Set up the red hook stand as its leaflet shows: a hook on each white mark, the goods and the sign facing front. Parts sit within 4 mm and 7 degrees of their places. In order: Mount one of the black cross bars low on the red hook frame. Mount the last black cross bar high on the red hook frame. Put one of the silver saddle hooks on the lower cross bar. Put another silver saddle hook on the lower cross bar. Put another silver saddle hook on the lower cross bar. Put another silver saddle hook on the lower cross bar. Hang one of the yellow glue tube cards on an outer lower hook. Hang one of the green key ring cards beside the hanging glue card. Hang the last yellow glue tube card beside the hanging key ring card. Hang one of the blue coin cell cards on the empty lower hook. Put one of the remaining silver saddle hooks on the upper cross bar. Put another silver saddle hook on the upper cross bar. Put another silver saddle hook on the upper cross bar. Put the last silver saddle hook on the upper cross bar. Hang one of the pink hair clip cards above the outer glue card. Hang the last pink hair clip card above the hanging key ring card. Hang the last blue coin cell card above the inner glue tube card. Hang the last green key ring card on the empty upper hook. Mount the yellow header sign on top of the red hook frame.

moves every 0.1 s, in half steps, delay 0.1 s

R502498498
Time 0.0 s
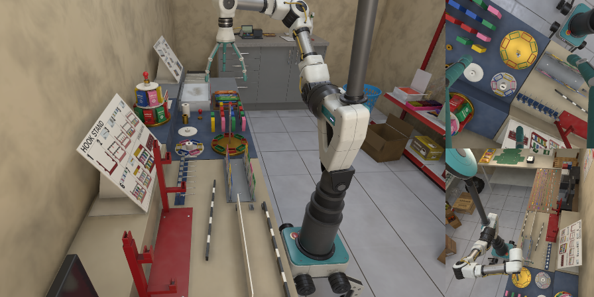C533 R502589539500600500506500400175t500404700i583548700m417548700e582531577

B499503500
B498512500
B496524500
B494536500
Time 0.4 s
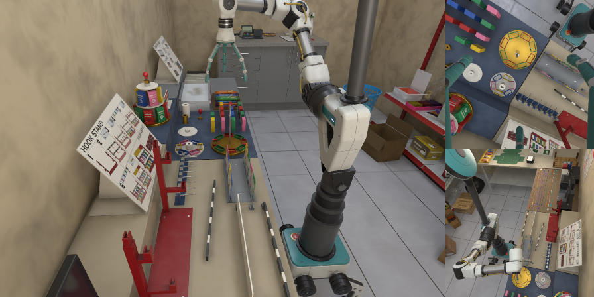C533 R502590538500600499506499400175t500404700i583548700m417548700e582531575

R505492481 B492547500
B491555500
B490560500
B489563500
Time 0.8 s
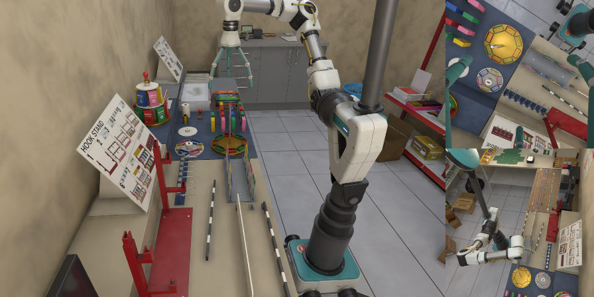C533 R507589515500600500506500400175t500404700i583548700m417548700e586529556

B488564500
B489563501
B490560501
B490555500
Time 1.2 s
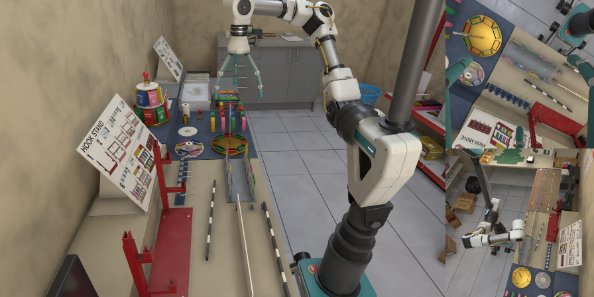C533 R513589491500600500506500400175t500404700i583548700m417548700e593530529

B491547500
B493538500
B496527500
B498515500
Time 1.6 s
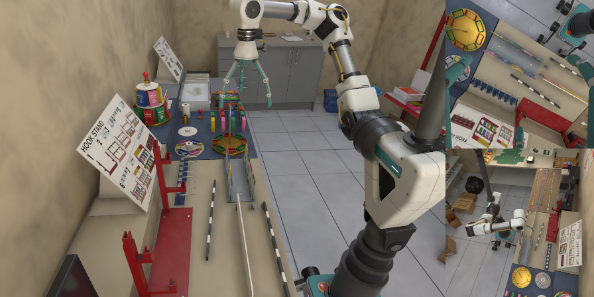C533 R518589469500600500506500400175t500404700i583548700m417548700e598531510

hold
hold
hold
hold
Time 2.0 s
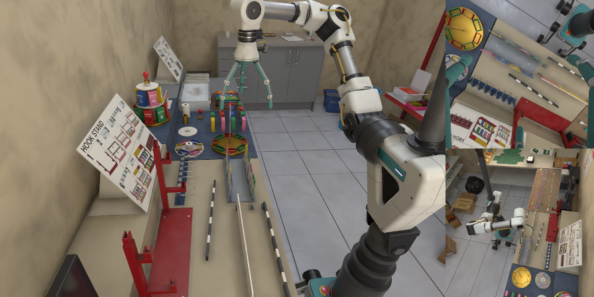C533 R518589468500600500506500400175t500404700i583548700m417548700e598531507

hold
hold
R503494492 B500500500
R504488497e506490497
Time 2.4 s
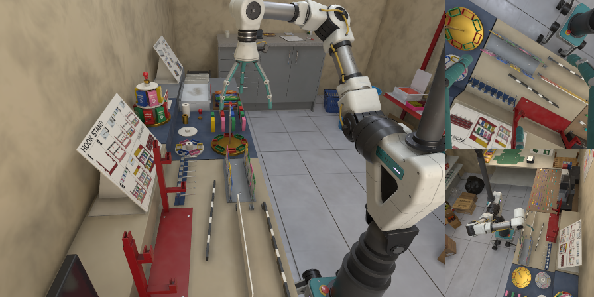C533 R518589468500600500506500400175t500404700i583548700m417548700e598531506

R504478499e511474492
R506468499e514458488
R506458497e514448488
R506450497500500502500e512440486
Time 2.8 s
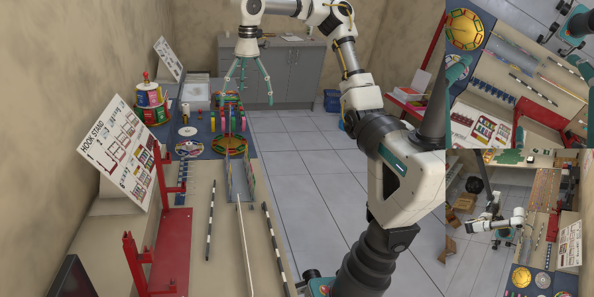C533 R519585468500600500506500400175t500404700i583548700m417548700e600526504

R504440497e512434484
R504432497e512432482
R502438498e508436485
R501446496e505442489
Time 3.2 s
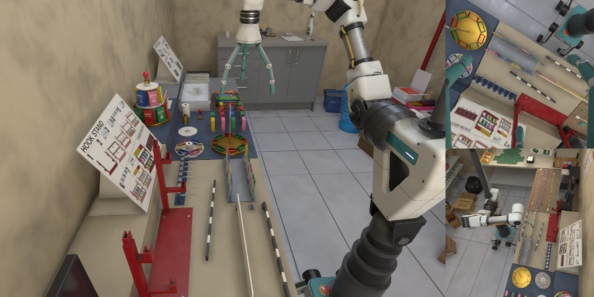C533 R519575468499600500506500400175t500404700i583548700m417548700e603514501

R502450498e503444492
R502448498500500500500e503444493
R502446498e503444493
R502446498e503444493
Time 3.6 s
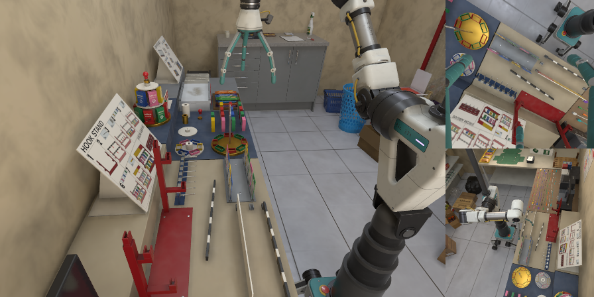C533 R519566468500600500506500400175t500404700i583548700m417548700e604503498

R502448498e501446494
R502450498e501448496
R502448498e501448496
R502448498e501448496
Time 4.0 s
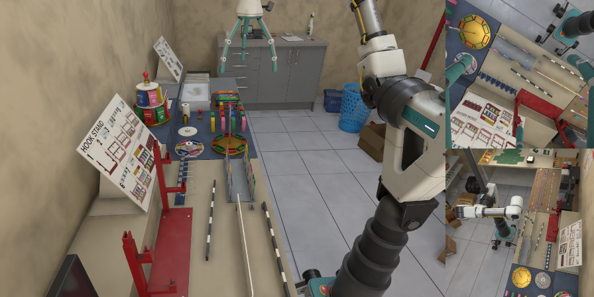C533 R519557468500600500506500400175t500404700i583548700m417548700e604493496

R501450496e500450498
R501450496e500450498
R502452498e500450498
R502448498e500448498
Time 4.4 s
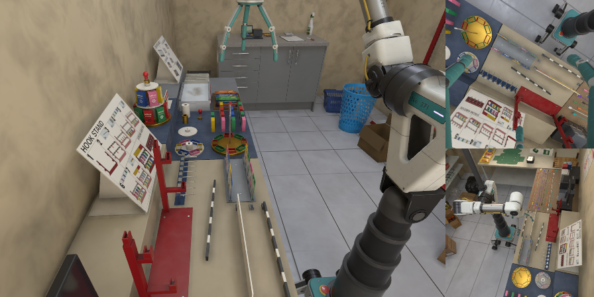C533 R519548468500600500506500400175t500404700i583548700m417548700e605483495

R504448497e500448498
R504446497500500500500e500448498
R502448498e500450498
R502450498e498450498
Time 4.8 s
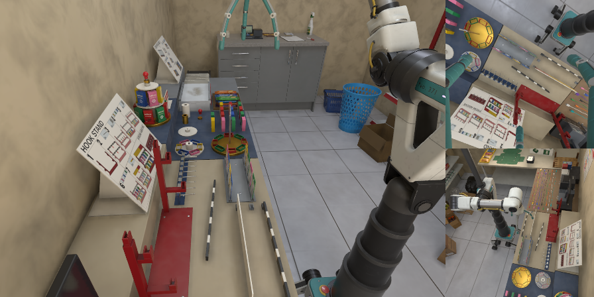C533 R519540468500600500506500400175t500404700i583548700m417548700e605473493

R502450498e500450498
R504452497e500450498
R503450495e500450498
R503448495e500450498
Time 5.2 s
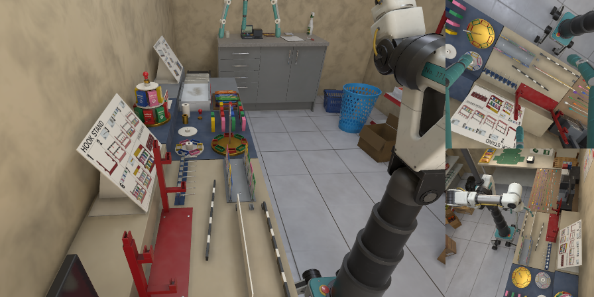C533 R519531468500600500506500400175t500404700i583548700m417548700e605463492

R501450496e500450498
R502456498e500450498
R504466497e498456502
R504476497e499470504
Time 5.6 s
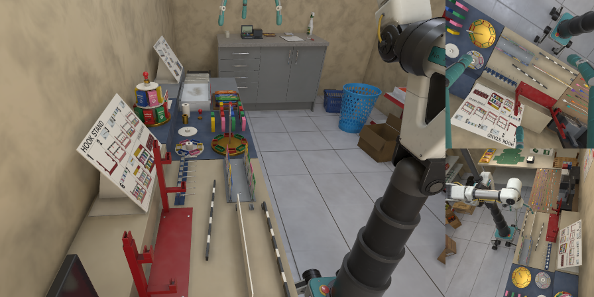C533 R518522468500600499506499400175t500404700i583548700m417548700e606453491

hold
hold
hold
hold
hold
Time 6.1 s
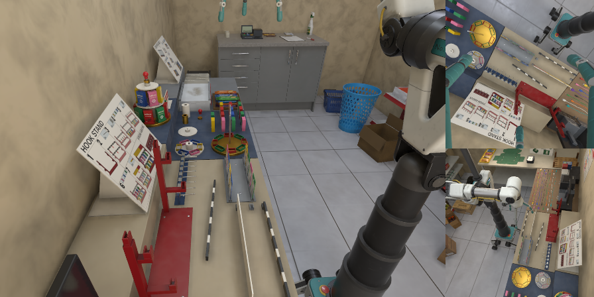C533 R518521468500600499506499400175t500404700i583548700m417548700e606449490

R501498496496500503500
R501500492493502505500
R498502488487502508500e514514524
R496504484482504513500e520516529
R493506479474506516500e526522539
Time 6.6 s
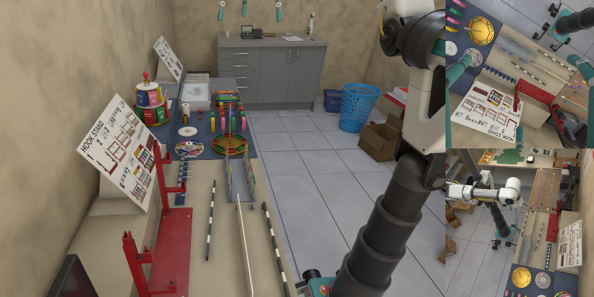C533 R518521467498600496505496400175t500404700i583548700m417548700e607450492

R492506475470506518500e531528548
R490502469465508521500e534534554
R487498464459510524500e539542559
R484492456453512527500e542550565
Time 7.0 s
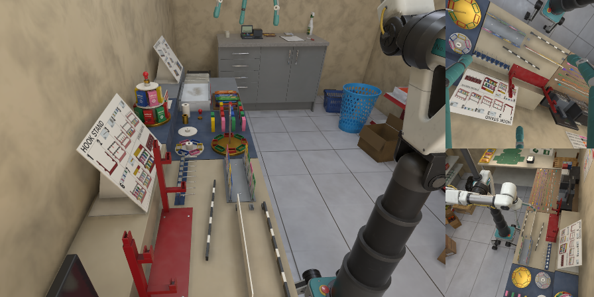C533 R515522463488598482503482402175t500404700i583548700m417548700e612454499

R481486450449514527500e542560569
R480476446443518528500e543568573
R478466445439520527500e541578575
R480456444433524526500e539588575
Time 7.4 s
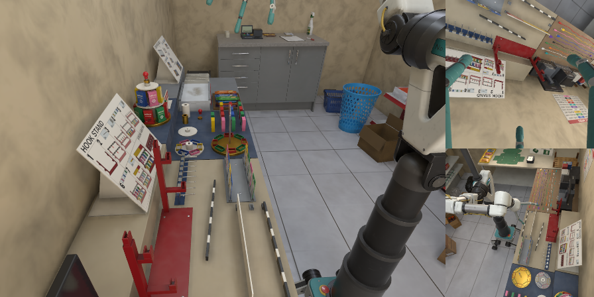C533 R510520452469583453500451413175t500404700i583548700m417548700e620462510

R480448444429524524500e535600574
R482440446426528521500e529610573
R483436450424528517500e520620570
R486436456421530509500e511628565
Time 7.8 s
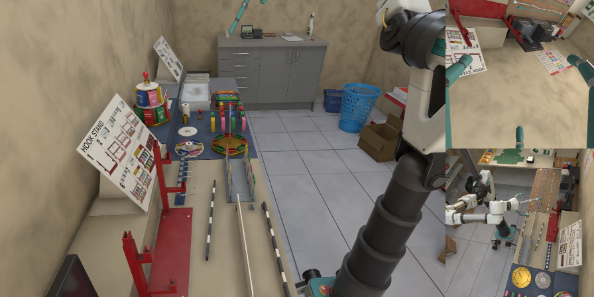C533 R505509441450552430498419441175t500404700i583548700m417548700e626477522

R483450464415532498500e498638559
R473484482408534477500e483646551
R452546503403534447500e468646543
R436618517402530421500e458636528
